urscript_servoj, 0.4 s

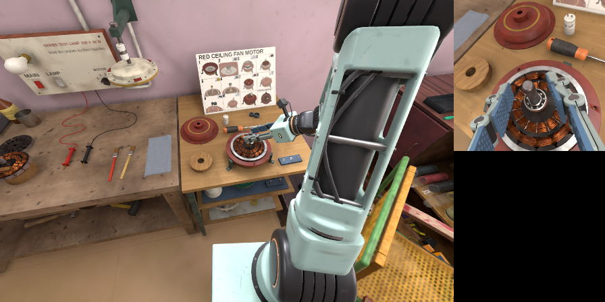R joints 9 27 -18 127 81 57 35, 496 12 146, 44 61 -65, 80 -60 -1, 48. Torso joints 420. Base. Camera -5 132 670, 62 -2 -78, -4 -100 0
servoj([0.1579, 0.4683, -0.3155, 2.2178, 1.4221, 0.9919, 0.6162])
rq_move(167)
set_torso([0.420])
set_base([0.000, 0.000, 0.0000])

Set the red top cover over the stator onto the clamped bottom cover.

servoj([0.0462, 0.4290, -0.2708, 2.1408, 1.4032, 0.9016, 0.8058])
set_base([0.000, 0.000, -0.0001])
